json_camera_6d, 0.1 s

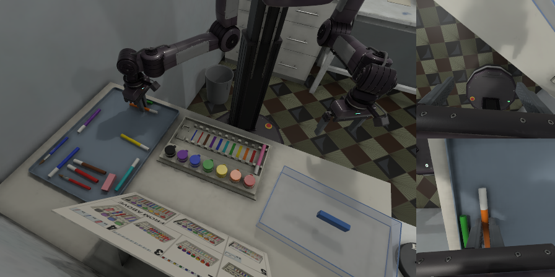R -257 -124 880, -2 57 82, -36 76 -54, 11. L 419 -30 732, -2 57 82, -99 11 -10, 110. Base. Camera 670, 2 -58 -82
{"right": {"position": [-0.257, -0.124, 0.880], "rotation": [0.933, 0.306, -0.189, -0.359, 0.761, -0.540], "gripper": 0.011}, "left": {"position": [0.419, -0.030, 0.732], "rotation": [0.143, 0.812, -0.566, -0.989, 0.105, -0.099], "gripper": 0.110}, "base": [0.000, 0.000, 0.000]}

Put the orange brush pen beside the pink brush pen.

{"right": {"position": [-0.257, -0.126, 0.876], "rotation": [0.933, 0.306, -0.189, -0.359, 0.761, -0.540], "gripper": 0.000}, "left": {"position": [0.419, -0.030, 0.732], "rotation": [0.143, 0.812, -0.565, -0.989, 0.104, -0.100], "gripper": 0.110}, "base": [0.000, 0.000, 0.000]}
